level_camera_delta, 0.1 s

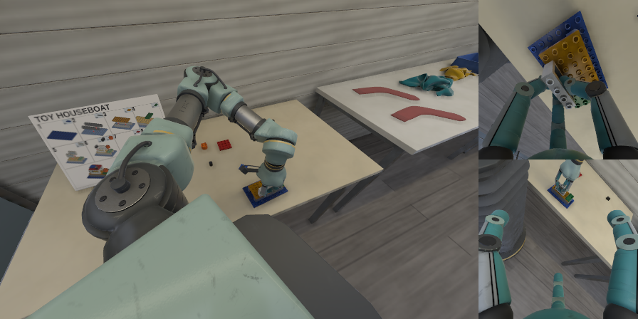R 394 301 22, -58 56 59, 73 2 69, 142, tips 0 -82 147, 71 41 147, -71 41 147. L 102 519 306, 0 100 2, -43 -2 90, 0, tips 0 9 146, 5 -3 145, -5 -3 146. Base. Camera 575, 0 75 66, 100 0 0

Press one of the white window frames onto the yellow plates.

R500500500 L500506500500500500521t500479486i478516482m522518480 B500500500
